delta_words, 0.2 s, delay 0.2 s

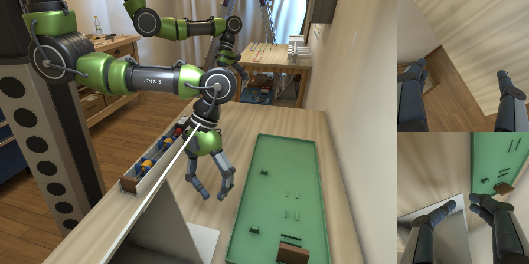R 24 382 390, 21 85 -48, 87 -39 -31, 23, tips 0 -21 145, 12 19 146, -12 20 146. L 145 350 1021, 30 95 -7, -81 21 -55, 126, tips 0 75 145, 12 -74 147, -12 -74 147. Base. Camera 454, -1 50 86, 100 2 0

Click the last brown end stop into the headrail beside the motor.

R right 73 up 14 near 59 tipaway 7 cw 33 tipright 8 close 1t500501500i500500500m500500500 L right 0 B500500500
